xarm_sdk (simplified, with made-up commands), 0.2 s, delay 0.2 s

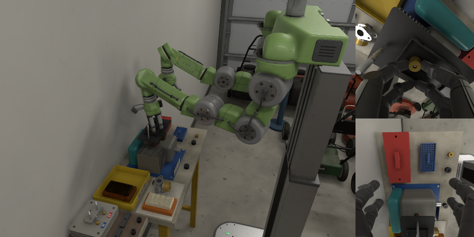R 554 -203 1111, 0 0 -100, -100 0 0, 115, tips 18 -66 147, 18 65 147, -18 66 147, -18 -66 147. L 537 25 1074, -13 -8 -99, 55 -83 0, 15, tips 19 15 147, 18 -16 147, -18 -8 144, -18 7 145. Base. Camera 156 1040 1771, 23 -83 -51, -96 -27 0
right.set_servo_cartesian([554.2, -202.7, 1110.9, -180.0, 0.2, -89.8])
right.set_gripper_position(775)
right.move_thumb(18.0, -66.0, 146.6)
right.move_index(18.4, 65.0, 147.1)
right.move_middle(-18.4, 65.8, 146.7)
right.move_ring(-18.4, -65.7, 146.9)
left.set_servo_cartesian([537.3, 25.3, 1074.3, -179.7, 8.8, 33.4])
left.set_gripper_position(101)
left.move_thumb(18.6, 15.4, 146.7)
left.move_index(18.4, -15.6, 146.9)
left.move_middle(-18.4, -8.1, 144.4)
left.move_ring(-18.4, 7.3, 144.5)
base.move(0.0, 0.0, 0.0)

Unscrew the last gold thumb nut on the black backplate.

right.set_servo_cartesian([553.8, -202.6, 1110.1, -179.9, 0.2, -89.7])
right.set_gripper_position(779)
right.move_thumb(18.0, -65.8, 146.7)
right.move_index(18.4, 65.4, 147.0)
right.move_middle(-18.4, 66.1, 146.7)
right.move_ring(-18.4, -66.0, 146.8)
left.set_servo_cartesian([550.5, 18.8, 1073.8, -180.3, 8.9, 89.5])
left.set_gripper_position(0)
left.move_thumb(18.5, -2.8, 138.3)
left.move_index(18.4, 12.4, 132.9)
left.move_middle(-18.4, 11.9, 134.2)
left.move_ring(-18.4, -11.7, 133.5)
base.move(0.1, -0.2, 0.0)
